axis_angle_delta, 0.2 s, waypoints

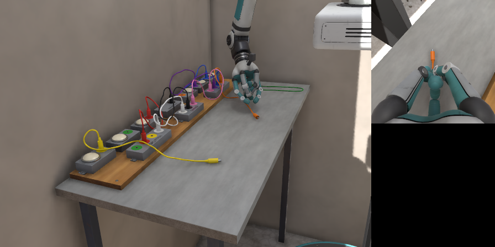R 391 -116 55, -38 55 -74, 83 -15 -53, 22, tips 0 20 117, -5 4 131, 9 12 147, 15 -17 87, -13 -5 147. Base. Camera 79 1074 473, 41 -83 -38, -91 -42 -5

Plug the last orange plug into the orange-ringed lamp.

position: -0.9 1.6 -2.3; rotation: 0.38 0.48 0.79 1.9; gripper: 2.3; thumb: 0.0 0.3 -0.3; index: -0.9 0.0 -0.9; middle: -0.1 0.0 0.0; ring: -0.3 0.0 0.6; little: -0.1 0.0 0.0
base: 0.0 0.0 0.0
